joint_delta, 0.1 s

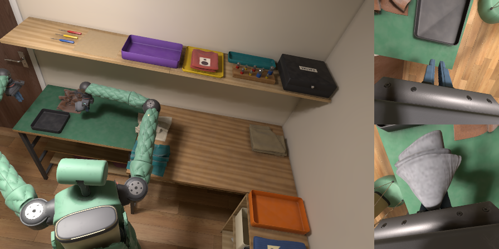R joints 109 27 -106 85 109 -80 -15, 879 -50 156, 2 9 -100, 94 -35 -1, 13. L joints 100 34 -87 49 103 -103 -98, 1009 381 213, -9 -19 -98, -90 44 0, 10. Torso joints 478. Base. Camera -576 -111 1547, 60 -33 -73, -34 -93 15

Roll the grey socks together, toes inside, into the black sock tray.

R501483498490505518570496 L501499500499500499500500 T499 B500500500
